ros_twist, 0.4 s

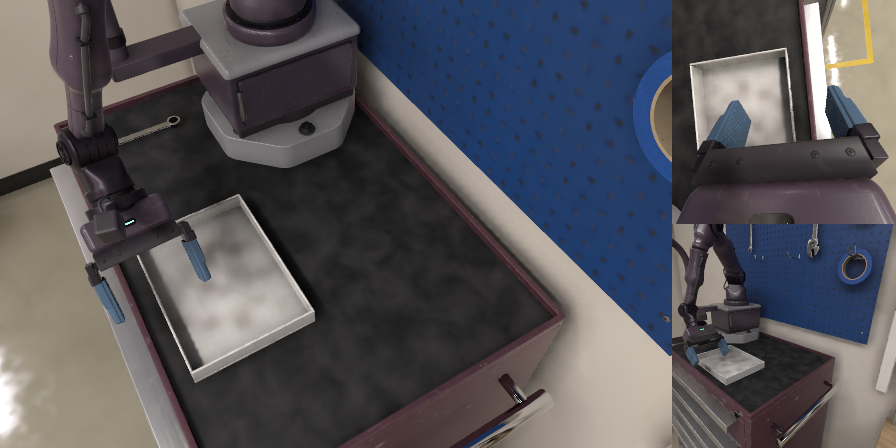R 268 -289 1027, 71 2 -71, 4 -100 1, 94. Camera 690 -290 1614, -54 30 -79, 50 86 -1

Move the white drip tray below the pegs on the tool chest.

twist: {linear: {x: -0.009, y: -0.010, z: 0.000}, angular: {x: 0.02, y: 0.02, z: -0.09}}
gripper: {position: 0.094}
